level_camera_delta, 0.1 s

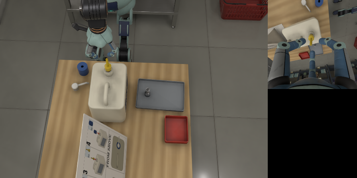R -127 1000 662, -1 100 1, 76 0 65, 43, tips 0 -30 147, 26 15 147, -26 15 147. Camera 1310, 0 89 45, 100 1 0

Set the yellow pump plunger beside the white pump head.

R515509490499501499501t500500500i500500500m500500500
